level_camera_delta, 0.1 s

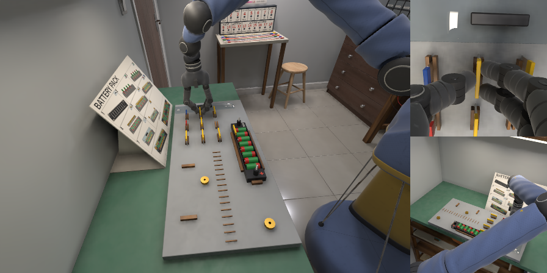R -45 448 728, 7 100 1, 100 -7 7, 2, tips 0 -14 177, 15 11 179, -15 11 179. Base. Camera 1332, -3 64 77, 100 5 0

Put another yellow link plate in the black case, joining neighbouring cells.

R501499500500500500498t500520489i500485492m500485492 B500500500
